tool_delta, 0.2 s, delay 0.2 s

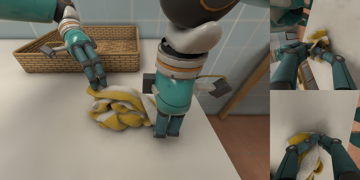R 59 231 142, 1 100 2, -6 2 -100, 0, tips 0 -5 142, 12 -1 141, -12 10 145. L -92 182 223, 46 58 -67, -33 82 47, 0, tips 0 6 142, 12 -8 145, -12 -10 145. Base. Head 0 42. Camera 246, 0 67 74, 100 0 0

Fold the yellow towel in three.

R500500490500500500500t500517490i500495497m500482492 L501494497499500500500t500483491i500515493m500517492 B500500500
